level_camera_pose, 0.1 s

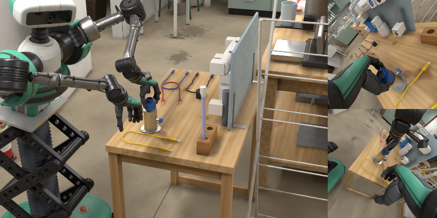R -151 842 1503, 0 100 -1, 44 0 90, 59, tips 15 10 124, 21 84 125, 4 84 125, -12 85 122, -27 84 111. L -73 872 1730, 0 100 -1, -68 0 -73, 42, tips 16 -19 124, 24 -76 125, 6 -76 125, -10 -41 63, -22 -39 58. Base. Camera 1760, -1 46 89, 100 2 0
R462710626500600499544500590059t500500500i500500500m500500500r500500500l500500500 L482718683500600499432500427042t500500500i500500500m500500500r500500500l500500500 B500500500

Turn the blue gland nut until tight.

R462710626500600499544501590059l499504499 L482718683500600500407500464027t502460486i498521495m499521493r500500497l501500498
